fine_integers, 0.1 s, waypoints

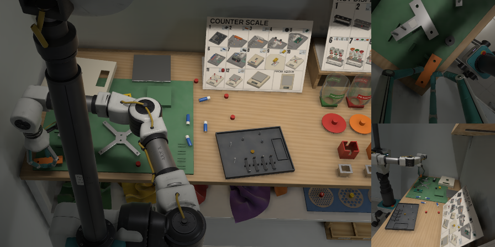R 410 286 818, 0 0 -100, -98 -21 0, 16, tips 0 -35 198, 4 2 200, -3 2 200. Base. Camera -349 -182 2161, 59 -1 -81, 5 -100 5
40958,28583,81779,24446,-19731,102,1572,0,-3518,19830,354,172,19950,-326,170,19960,0,0,0

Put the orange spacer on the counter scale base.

40939,28591,86064,24441,-19734,86,4169,0,-910,19163,-3132,-1780,17921,3164,-1785,17928,-1,-17,1
